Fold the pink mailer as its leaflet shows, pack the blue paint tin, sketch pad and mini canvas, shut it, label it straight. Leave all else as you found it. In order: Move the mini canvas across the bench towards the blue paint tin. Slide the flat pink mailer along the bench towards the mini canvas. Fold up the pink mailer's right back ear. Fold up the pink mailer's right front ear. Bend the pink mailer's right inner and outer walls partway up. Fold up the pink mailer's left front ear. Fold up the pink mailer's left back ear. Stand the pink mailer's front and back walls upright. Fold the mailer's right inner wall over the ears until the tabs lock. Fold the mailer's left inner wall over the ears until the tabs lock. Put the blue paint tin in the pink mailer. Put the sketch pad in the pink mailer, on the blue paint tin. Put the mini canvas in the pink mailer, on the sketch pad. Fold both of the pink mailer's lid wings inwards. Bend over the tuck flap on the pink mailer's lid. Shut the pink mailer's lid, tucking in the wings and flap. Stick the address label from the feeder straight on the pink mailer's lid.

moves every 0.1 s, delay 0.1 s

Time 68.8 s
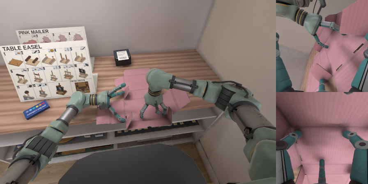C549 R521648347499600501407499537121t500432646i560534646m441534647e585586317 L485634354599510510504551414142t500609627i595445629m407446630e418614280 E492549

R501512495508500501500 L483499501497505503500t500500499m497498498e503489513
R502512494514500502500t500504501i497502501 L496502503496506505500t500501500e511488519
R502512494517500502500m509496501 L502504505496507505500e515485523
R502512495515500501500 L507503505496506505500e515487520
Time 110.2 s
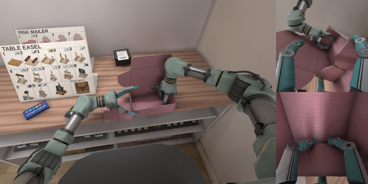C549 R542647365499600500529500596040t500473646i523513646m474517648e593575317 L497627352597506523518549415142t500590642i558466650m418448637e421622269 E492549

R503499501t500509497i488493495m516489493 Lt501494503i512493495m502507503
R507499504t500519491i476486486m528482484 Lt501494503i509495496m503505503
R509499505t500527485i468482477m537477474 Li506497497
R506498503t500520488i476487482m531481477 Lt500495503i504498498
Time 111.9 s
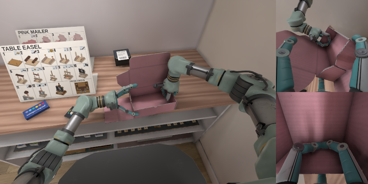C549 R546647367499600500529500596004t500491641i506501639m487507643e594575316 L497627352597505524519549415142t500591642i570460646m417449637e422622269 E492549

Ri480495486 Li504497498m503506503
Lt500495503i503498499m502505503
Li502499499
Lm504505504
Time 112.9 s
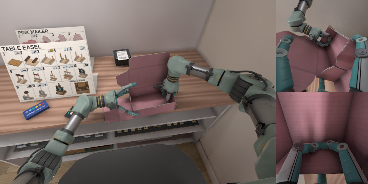C549 R546647367499600500529500596004t500491640i506501639m487507643e594575316 L497627352597505524518550415142t500592641i576456643m414449636e421622269 E492549

L495501498t500502498i502498498m498499498
L489500496t500504497i504497497m497498497
L482499494t500511491i512493491m491496493
L479499490t500515488i517491488
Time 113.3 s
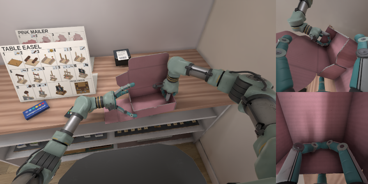C549 R546647367499600500529500596004t500491640i506501639m487508643e593575316 L494627351597505524519550415142t500596639i579454641m412448634e421622269 E492549

L480498487i514492489
L486497480t500506494i509495493
L492496473
L497496476
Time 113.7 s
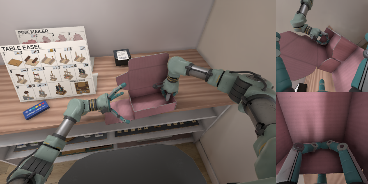C549 R546647367499600500529500596004t500491640i506501639m487508643e594575316 L488627346597505525519550415142t500609627i595445629m405445629e415623264 E492549

Rt500512492i478497485
hold
R500499499
Rm529484477
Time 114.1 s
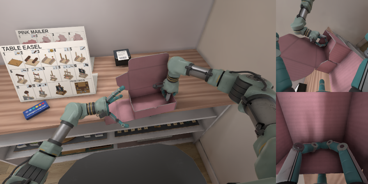C549 R546647367499600500529500596004t500491640i506501639m487508643e593576316 L488627342597505525519550415142t500609627i596445629m405445629e412624259 E492549

L500497498t500497502i497501502m502502502
L501484489t500489509i489506507m510507507
L503467479t500488510i489506508m511507509
L515461478498499502500t500488509i490506507m511506508
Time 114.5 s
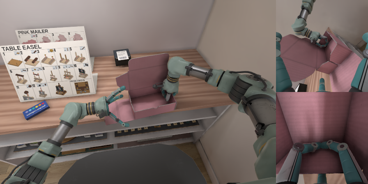C549 R546647367499600500529500596004t500491640i506501639m487508643e594576316 L488624340597505524519550415142t500603632i589448633m410448633e412624258 E492549

L530467485495497503500t500488509i490506508m510505508
L546477495492495504500t500489508i489507509m512506509e511497516
L556484502490494505500t500490507i490506508m511507508e522498524
Rt500511493i478498485 L561488504488493506500t500490505i489506506m512507506e529498530
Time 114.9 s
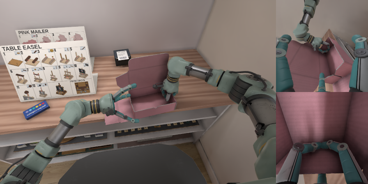C549 R546647367499600500529500596004t500491640i506501639m487508643e594576316 L500613336595511528520545413142t500589643i578455642m422455643e409622259 E492549

L562492503487492507500t500491503i488507503m512507503e535498531
L562495499486491508500t500492501i488507501m510506501e544501527
L562498496485490508500t500495500i489506500m510506500e554503523
Ri477499485m529483477 L561500495484489509500t500496500i490506500m509505500e562504519
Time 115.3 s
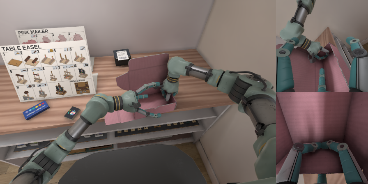C549 R546648367499600500529500596004t500491640i506501639m487508643e593576316 L522612337591524534525532409133t500578647i563463647m436463647e421622268 E492549

L560500494483489509500t500493500i490506500m510505500e566501517
L543499496487492507500t500490500i490506500m510506500
L522499497t500490500i490506500m509506500
L503499499498498501500t500491500i490506500m509506500
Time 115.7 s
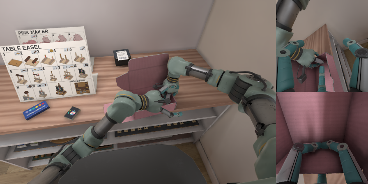C549 R545648367499600500529500596004t500491640i506501639m487508643e593576316 L541612336584539538533518407109t500568647i552470647m448470647e442623275 E492549

Lt500492500i489506500m510506500
Lt500491500i490506500m510505500
Rm529483476 Lt500491500i496502500m504502500
L500499499t500490500i496502500m504502500
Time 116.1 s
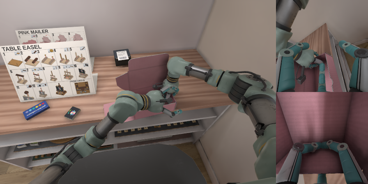C549 R546648367499600500529500596004t500491640i506501639m487508643e593576316 L541612336583540538534517408085t500558647i540477647m459476647e444623275 E492549

Lt500490500m503502500
Lt500491500
Lt500499499i495503499m505503499
Rt500510494 Lt500492499i487508497m514508497
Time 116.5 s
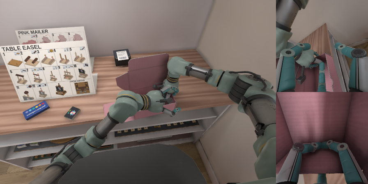C549 R546648367499600500529500596004t500491640i506501639m487508643e593576316 L541613336583540538534517408073t500546647i538478647m462478647e444623275 E492549

Rt500507496i479502488m525486482 L503500501t500499500i499500500m501501500
R499499499t500502499i485506493m518489488 L518507510t500491499i495503499m506503499
R499500499t500499501i490508497m514492492 L533513519t500500501i507496501m493496501
Rt500497501i494509499m511494494 L541515523i505497501
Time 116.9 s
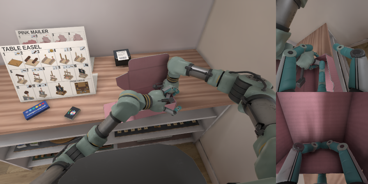C549 R546648367499600500529500596005t500490641i506501639m487508644e593576316 L545614338583540538534517408060t500541646i531482645m469482646e446623275 E492549

Rt500495502i497508501m509496496 L538514521t500503501i506497501
Rt500495502i499508501m507496497 L526515514t500501500
Rt500495502i500507501m505496497 L514516507
Ri503503502m504496498 L503517501
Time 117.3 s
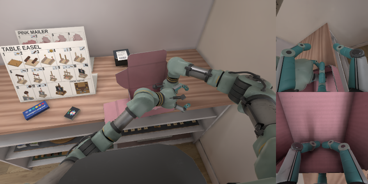C549 R545648367499600500529500596011t500485643i508504641m487510644e592576316 L557620345583540538534517408069t500543647i537479646m463479646e457620278 E492549

Rt500501501i501501502m505495498 L498516498
Rt500501500i501501502m504495498 L496516497
Rt500501500m504495498 L497513498m494501501
R500499499t500501500m505495498 L501496500500500500500m489499502
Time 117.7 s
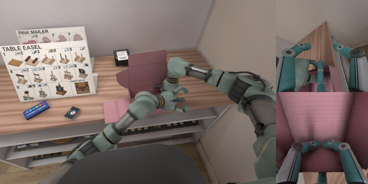C549 R546648368499600500529500596013t500485644i510504642m487510645e593576317 L557625346583539539534518408064t500543647i537479646m474477645e458621277 E492549

Lm483501503
Ri499501501 Lm481500502
Rt500501500 Lm486500501
Lm487499500
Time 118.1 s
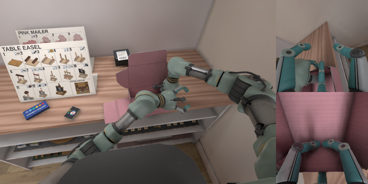C549 R546648367499600500529500596012t500485644i510504643m488509645e593576316 L558623346583539539534519408068t500543647i537479646m466479647e459620278 E492549

R499499499t500499501i501503501m502496499 L498503498
R498499499500500499500 L497508498498500499500m488499500
L495513497
Rt500501500i499502501m504496498 L494518497m487500501
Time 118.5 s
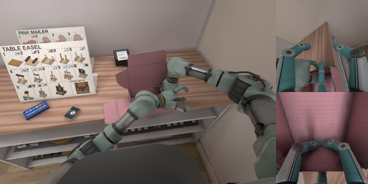C549 R545648368500600500529500596013t500484645i511505643m488509646e593576317 L558623346583539539535519408068t500543647i537479646m466478646e459620278 E492549

Rt500502499i498501500m505495497 L494522497498500500500m484501501
Rt500503499i497500499 L495525497m481500502
Rm506494497 L496525498m475499502
L497522498m469500503
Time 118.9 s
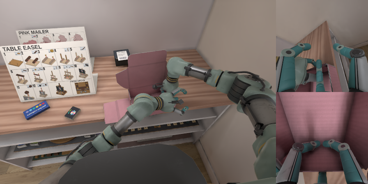C549 R546648368500600500529500596012t500486644i511505644m488510646e593576317 L557627346583538540535519408062t500543647i537479646m481476644e458622277 E492549

R498499499500500500500i498500500 L499512499m463501503
L503494501m458502503
L504478500m455502503
Ri498500499 L503470497m455500501
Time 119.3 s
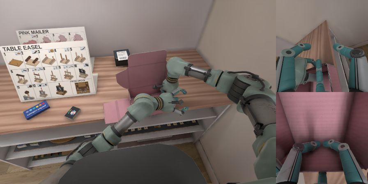C549 R546648368501600500529500596011t500487644i510505644m488510646e592576317 L557625346583539540535520408064t500543647i537479646m474477646e458622277 E492549

L495470489m463500497
R499499498 L484473477m476500496
Ri498502500m505496498 L478479473m486503497
L483487479m509503501
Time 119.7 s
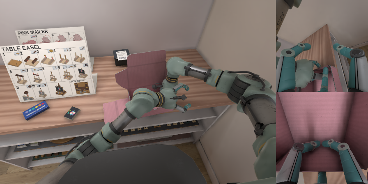C549 R545648367500600500528500596011t500486645i510504644m488509646e592576316 L554616341583540539535517408088t500543647i537479646m434478645e457620278 E492549

Lm523502502
Lm526501502
Rm505496497 Lm519500501
Lm511498500
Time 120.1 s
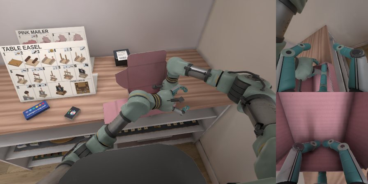C549 R545648367500600500529500596011t500486645i511504644m488509646e592576317 L552614338583539539535517408074t500543647i537479646m454480647e454622276 E492549

Lm506498500
hold
L499498499
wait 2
R500499499t500504499i494500498m508495496 L495505506
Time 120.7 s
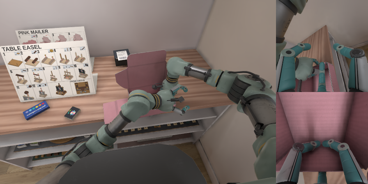C549 R545648367500600500529500596011t500486645i511504644m488509646e592576317 L552613338583539538535517408070t500543647i537479646m462478647e454622276 E492549

R500498499t500513493i484494490m519488488 L493512514
Rt500521487i474488480m529482477 L504515519
Rm529482476 L517513519
Ri477490482 L520507511
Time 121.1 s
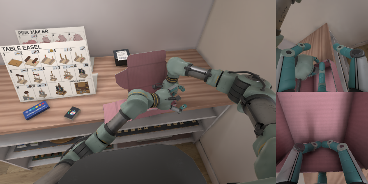C549 R545648367500600500529500596005t500490643i508501642m490509645e593576316 L552618343584539538535517408070t500543647i537479646m462478647e453621277 E492549

Rt500517489i477493484
Ri477495484m525480478
Rt500517489i475495483m526479477 L499498498500500500500
hold
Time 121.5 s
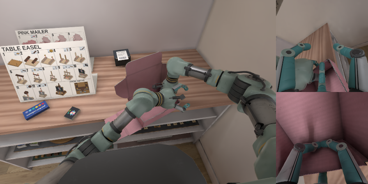C549 R545648367500600500529500596005t500491643i508499642m492510644e592576316 L556619345583539538535517408070t500543647i537479646m462478647e457620278 E492549

Rt500515491i476498485m523480480 L500499499
Rt500510494i482502491m517483486 L501505500
Rt500507497i486505495m513485490 L502511500
Rt500504498i488507497m510486492 L501515500499500502500
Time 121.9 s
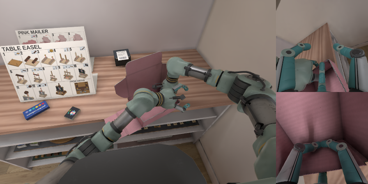C549 R545648367500600500529500596005t500490643i508499642m491509645e592576316 L556620345583540538534517408070t500543647i537479646m462478647e457620278 E492549

Rt500503499i490509498m508488494 L500514499499500504500
Rt500502499i492509498m507488494 L499512499499500506500
Rt500501499i493509498m507488494 L499514498499500507500
Ri495509499m506488494 L499516498498500507500m494501501
